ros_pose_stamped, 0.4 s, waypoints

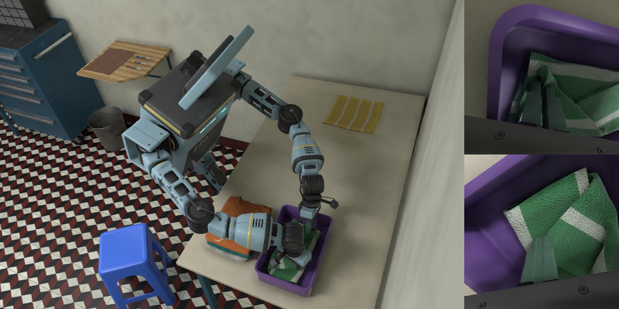R 653 -231 824, -1 6 -100, -100 10 1, 0. L 621 -63 810, 11 -30 -95, 14 -94 32, 5. Base. Camera 1015 -829 2118, -49 51 -70, 80 58 -13
right_pose: {position: {x: 0.6525, y: -0.2306, z: 0.8241}, orientation: {x: -0.672, y: 0.740, z: 0.023, w: 0.017}}
right_gripper: {position: 0.0000}
left_pose: {position: {x: 0.6205, y: -0.0626, z: 0.8099}, orientation: {x: 0.984, y: 0.076, z: 0.043, w: 0.158}}
left_gripper: {position: 0.0045}
base: {forward: 0.0000, left: 0.0000, turn_left: 0.000}

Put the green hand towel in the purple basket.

right_pose: {position: {x: 0.6405, y: -0.2030, z: 0.8135}, orientation: {x: -0.727, y: 0.686, z: 0.020, w: 0.015}}
right_gripper: {position: 0.0004}
left_pose: {position: {x: 0.6202, y: -0.0623, z: 0.8081}, orientation: {x: 0.984, y: 0.076, z: 0.043, w: 0.156}}
left_gripper: {position: 0.0060}
